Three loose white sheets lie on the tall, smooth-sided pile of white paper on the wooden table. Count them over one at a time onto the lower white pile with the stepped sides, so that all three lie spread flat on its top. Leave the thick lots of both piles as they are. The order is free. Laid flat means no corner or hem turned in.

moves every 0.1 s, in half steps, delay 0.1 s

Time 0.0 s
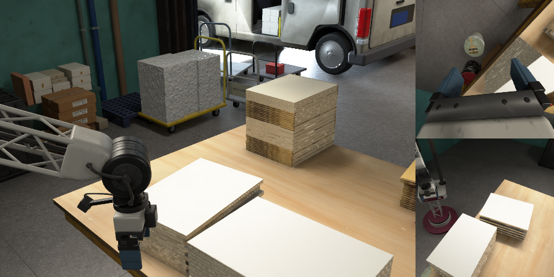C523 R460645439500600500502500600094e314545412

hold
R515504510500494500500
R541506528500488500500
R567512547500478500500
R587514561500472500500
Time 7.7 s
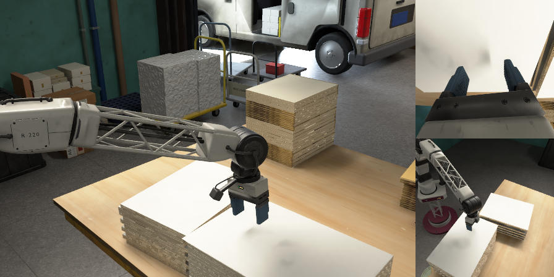C523 R521667503514598486429520568071e374576449

R440496557461500458500
R441502554461500458500
R445504552460500460500
R453512547460500460500
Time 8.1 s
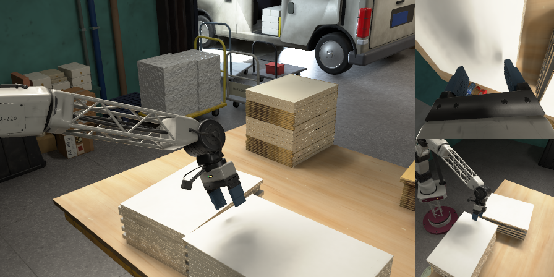C523 R509666514542582460441558557071e362573458

R460518538462500460500
R482532518468500465500
R504544496475500472500
R518544482484500484500
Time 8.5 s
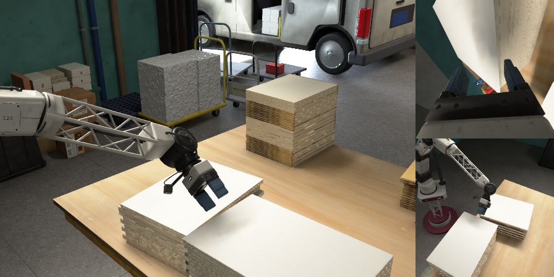C523 R503671520560556443459583539071e360576465

R522532480
R514516484498500498500
R505506493
hold
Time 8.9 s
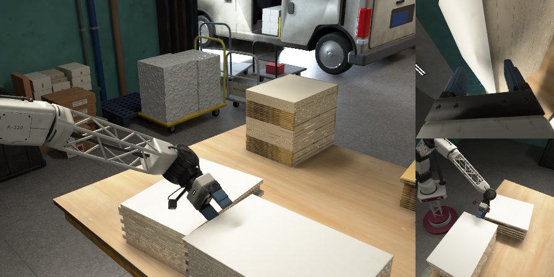C523 R506677517563550440464587534071e363579466

R500500500
hold
R500500500500500500460
R500500500500500500460
R500500500500500500460
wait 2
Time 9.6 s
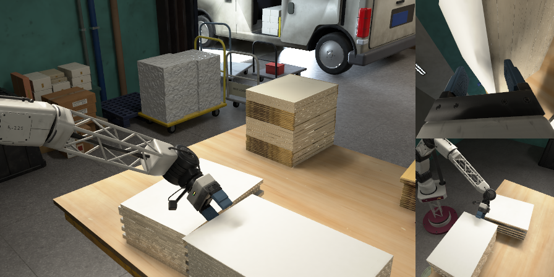C523 R506677517563550440464587534063e363579466

R500500500500500500460
R500500500500500500460
hold
hold
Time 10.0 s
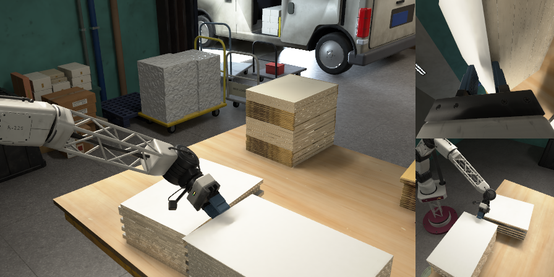C523 R506677517563550440464587534030e363579466

hold
hold
hold
hold
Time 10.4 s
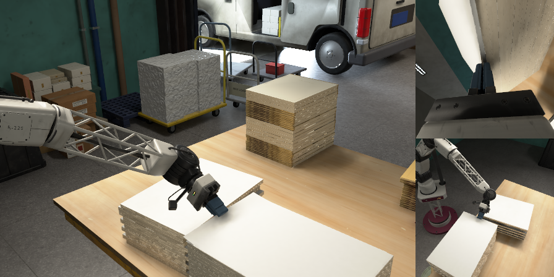C523 R506677517563550440464587534002e363579466

hold
R500470502502500502500
R500436502
R500402502504500504500
R500390504505498506500
R501380508505498506500
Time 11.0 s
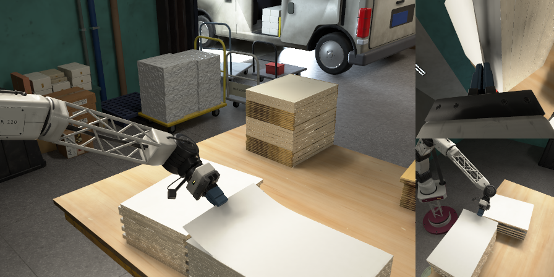C523 R506663517562552442462585536002e358573462

R501382512504498504500
R502382516502496504500
R502380520502494504500
R503384528504494504500
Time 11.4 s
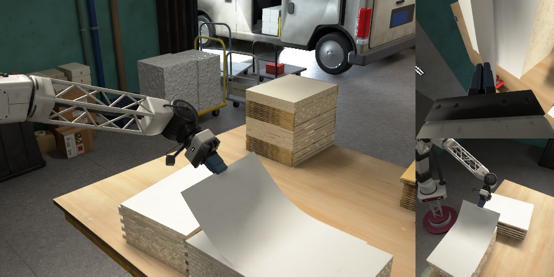C523 R506638520562556445458583537002e353568459

R502384534504492504500
R503390546503488506500
R504394558502484504500
R506412576502478504500
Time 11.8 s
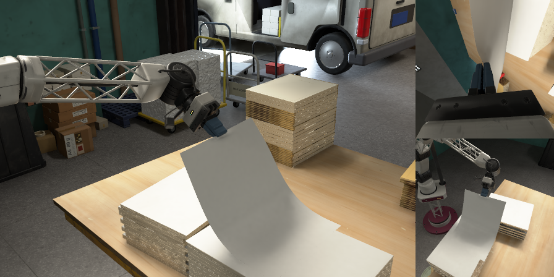C523 R507614529563560451453580536002e352566460

R508426592502470504500
R507446602502462504500
R507458604502458502500
R507472602502454502500
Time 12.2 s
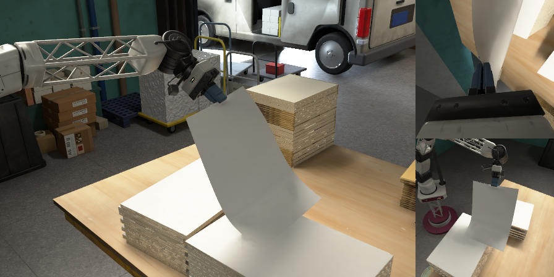C523 R508600548571562466443578526002e353568465

R506476600502454502500
R506484596502454502500
R506488594502454502500
R506488592500454502500
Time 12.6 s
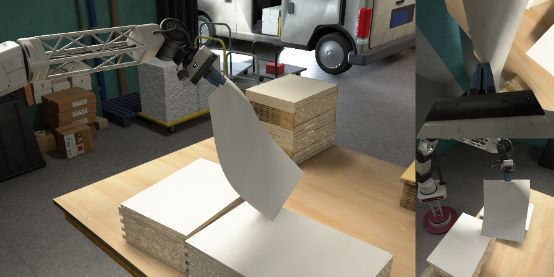C523 R509595568577564491437577507002e354571470

R508492592500454502500
R507494590500454502500
R507496590500454502500
R505496588502454502500
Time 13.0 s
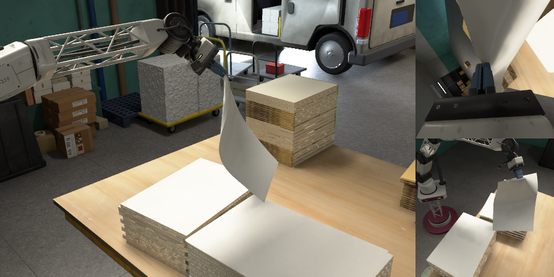C523 R511593587575565515437576486002e359576476

R505496588502454502500
R507498584500456502500
R506502580500458502500
R505500570500462500500
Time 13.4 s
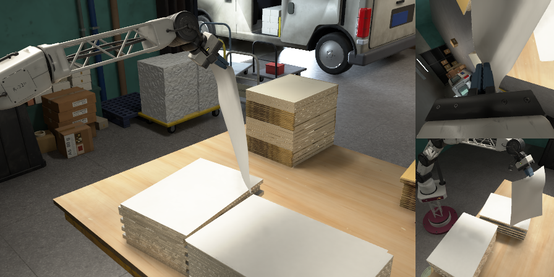C523 R512592605565566537443575467002e366584483

R507500564500464500500
R506502556500470502500
R505502548500474502500
R504502540500478500500
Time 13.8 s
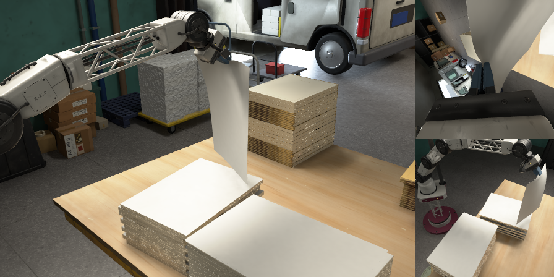C523 R513591618554567551452575454002e374594490

R504504534500482500500
R503500526500486500500
R502500518500490500500
R501500510
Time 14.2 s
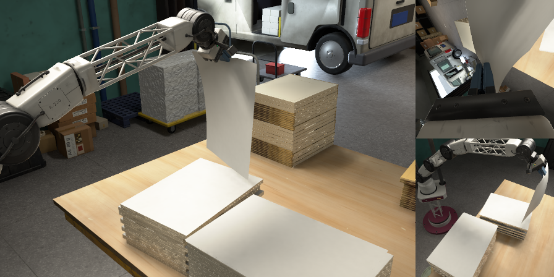C523 R513592624547567557458574448002e379601495

hold
hold
hold
hold
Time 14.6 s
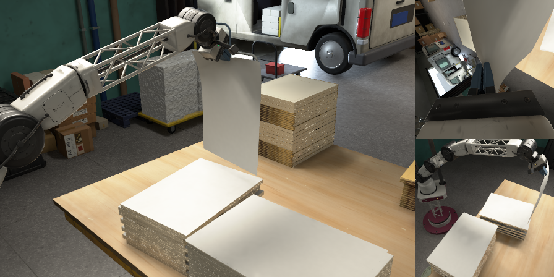C523 R513592625547567558458574448002e379602495

R498504496
R488524485
R477544470
R465550455
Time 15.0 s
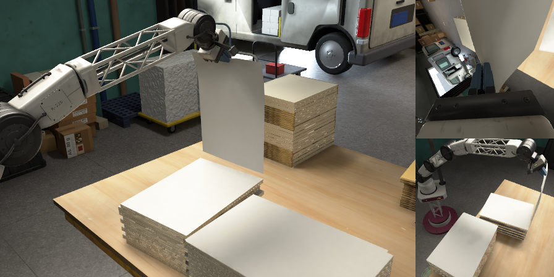C523 R512595623547567558458575448002e374595490

R458544446
R454542441
R447546435498498502500
R440548428496498502500e437424436
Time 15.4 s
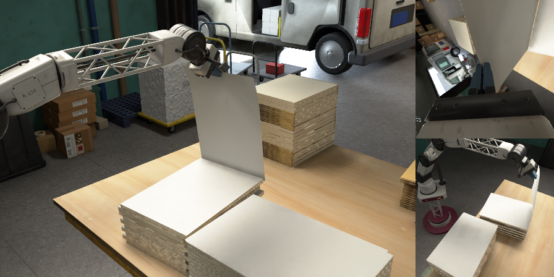C523 R503605612547566558458575448002e361578477

R440556426
R442568430
R447576431498500502500
R447576433
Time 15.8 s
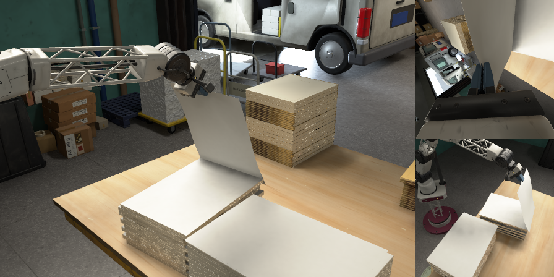C523 R491617597546567558458574447002e349566465

R449580435498500502500
R449580437496500502500
R451584437
R451582439
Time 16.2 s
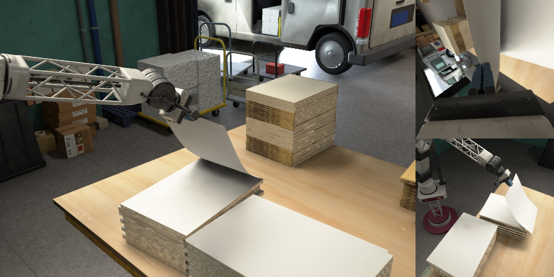C523 R480634584545569557457573446002e341560456

R452586441
R454588443498500502500
R456590444
R456592446
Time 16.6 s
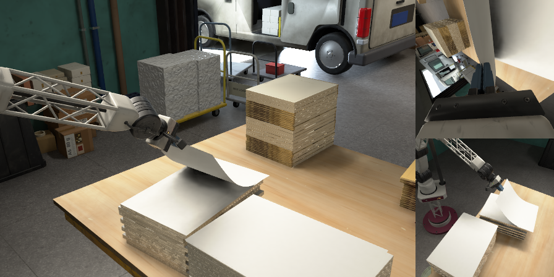C523 R470652571545569556457572446002e336558451

R458594448498500500500
R461596450
R463594452498500502500
R463590452498500502500e495512490
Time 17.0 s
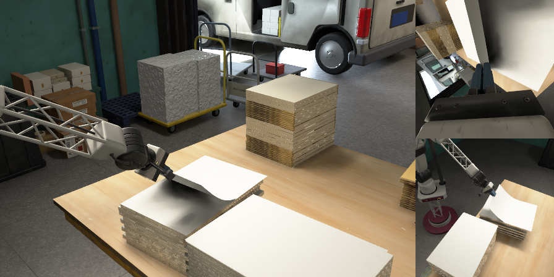C523 R461672561545570556456572446002e333559447

R467582457
R472568465
R477550472
R484534482e487524487
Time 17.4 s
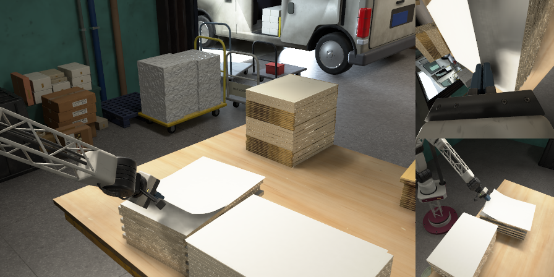C523 R455688552544570555456571445002e332563445

R491518491e491516493
Re498506496
hold
hold
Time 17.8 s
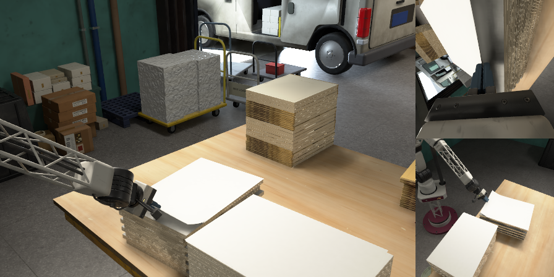C523 R453691551544570555456571445002e331566444

R500500500500500500540
R500500500500500500540
R500500500500500500540
R500500500500500500540
R500500500500500500540
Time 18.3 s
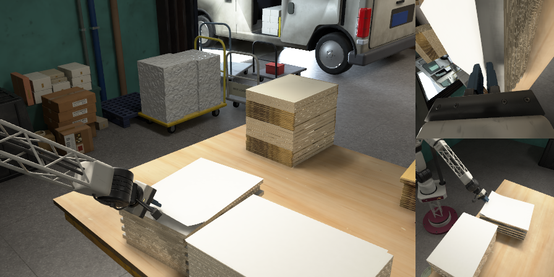C523 R453691551544570555456571445025e331566444

R500500500500500500540
R500500500498500500540
R500500500498500500533
R500500500500500500500
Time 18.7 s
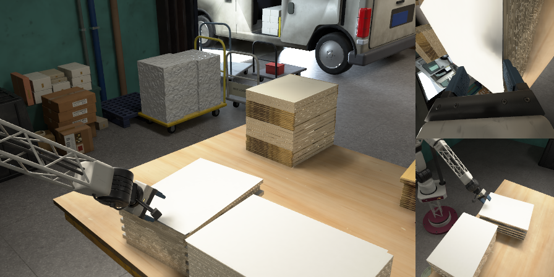C523 R453691551544571555456571445083e331565444

hold
hold
hold
R487486473496502502500
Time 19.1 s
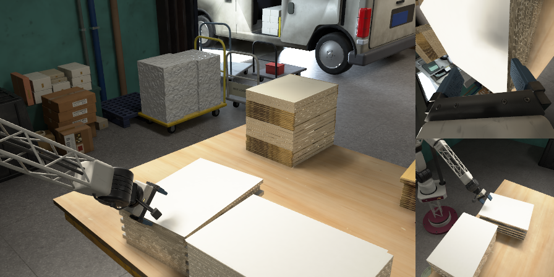C523 R453691550544571555456571445094e331565444

R478472448494506505500
R490458447493512507500e479446476
R508458457493516509500e491454487
R518456462493518507500
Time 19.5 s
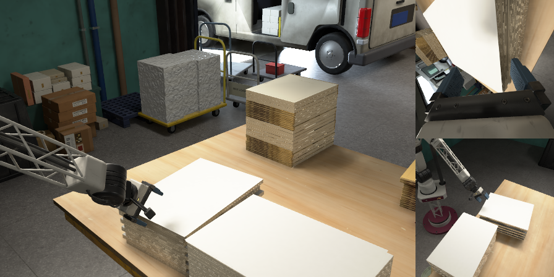C523 R451685542545574550450567445094e327556440

R520456462491520507500
R530450465491522509500
R543442467491526511500
R551440468491528511500
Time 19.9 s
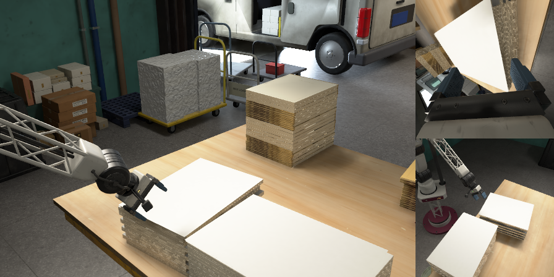C523 R456675534547579539438561450094e326551438

R564436463491536513500
R580440455490544517500
R590448452490548519500
R591460452492550521500
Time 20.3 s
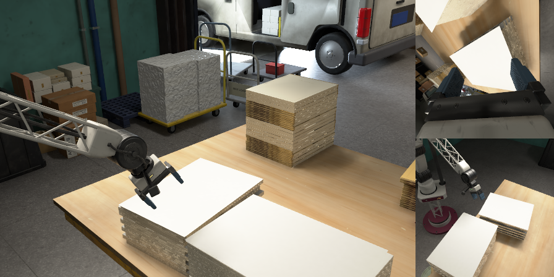C523 R471662526546587521421550465094e332552438

R591470452494550521500
R590480452494550521500
R591486450496548523500
R590492452500548522500
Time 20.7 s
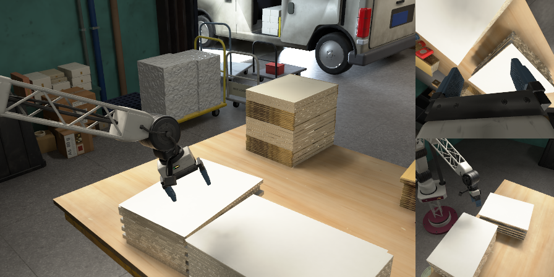C523 R489656516536593502407536495094e346557442

R590500452502548522500
R590504452502550522500
R591510452506550521500
R591518450508548519500
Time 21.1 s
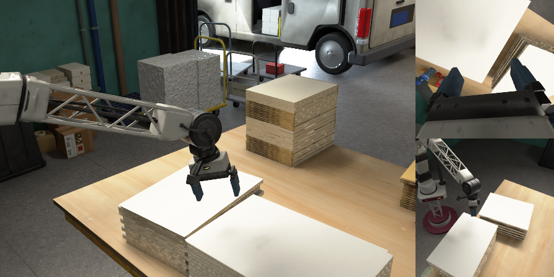C523 R508656506519598494407520529094e365567444

R589536450508548519500
R586550453510546517500
R570564462509538513500
R551570472507528509500
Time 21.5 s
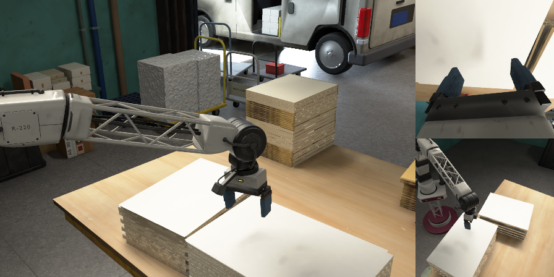C523 R526664496504600497420505560094e384579444

R532566483505516506500
R517554492504508502500
R506532497502504500500
R500520498
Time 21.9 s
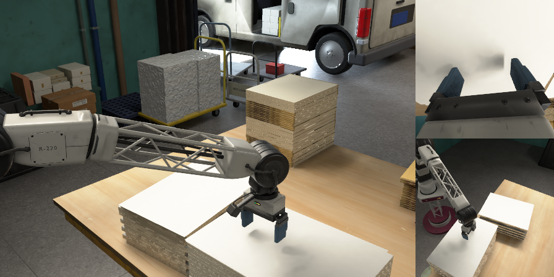C523 R532676493500600500427500569094e390585443

R500512500
R500508500
R500506500
R500504500
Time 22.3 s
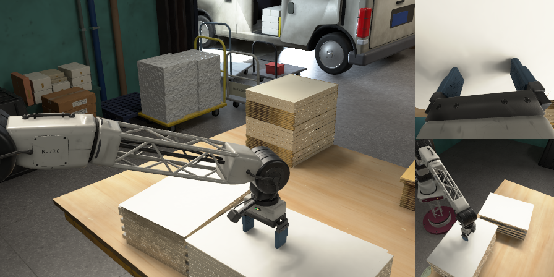C523 R532679492500600500427500569094e390585443

R500506500
R500506500
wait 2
R500508500500500500490
R500510500500500500490
R500510500500500500490
R498508502
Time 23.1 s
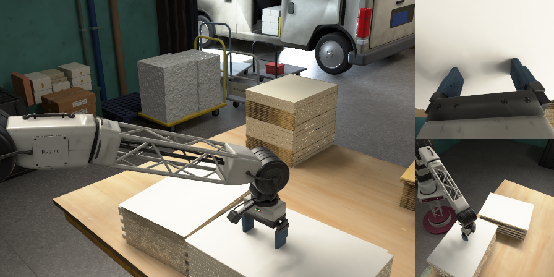C523 R532679492500600500427500569094e390585443

hold
R496508502500500500490
R496508504500500500490
R494508505500500500490
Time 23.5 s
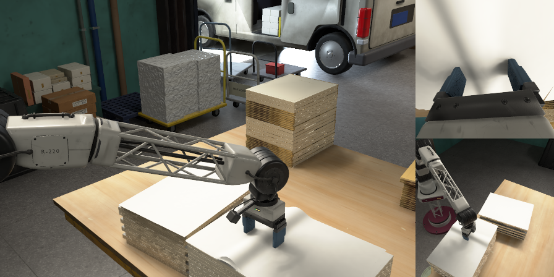C523 R532679493500600500427500569084e390585444

R494508505
R494506505500500500490
R494506505
R496508504500500500503
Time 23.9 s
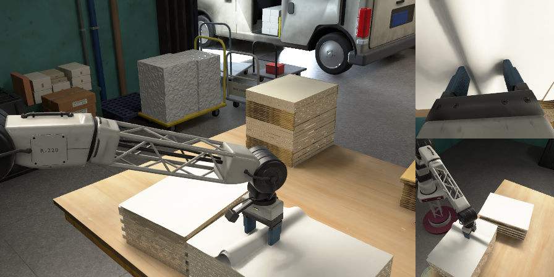C523 R531679494500600500427500569068e389584444

R496508504
hold
hold
hold
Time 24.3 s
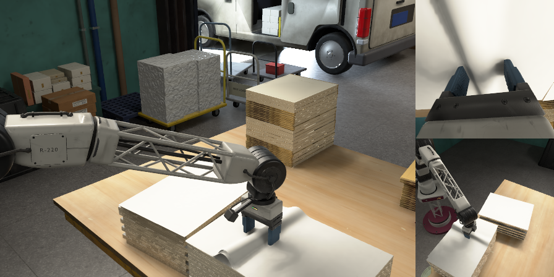C523 R531679494500600500428500569071e389584444

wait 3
R500496500509500511500
R500494500520500522500
R500492498525500526500
R500492498523498526500
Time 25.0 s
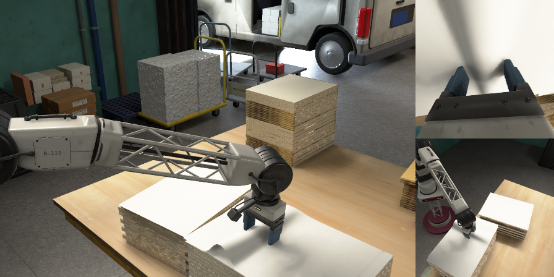C523 R531677494489599511428484568071e393587442

R500496500516498516500
hold
hold
hold
